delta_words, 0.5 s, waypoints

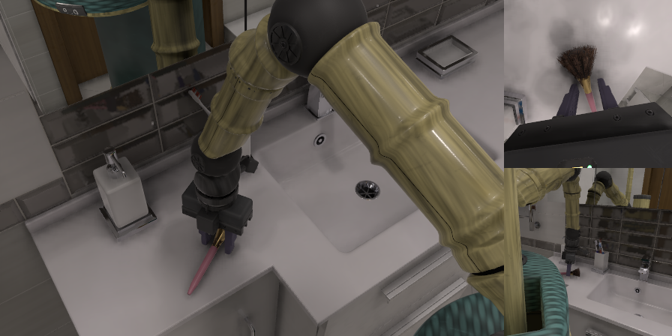R -58 813 513, -3 100 -8, 91 0 -41, 36. Camera 833, 0 76 64, 100 0 0

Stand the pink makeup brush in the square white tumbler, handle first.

R down 4 tipaway 0 close 36
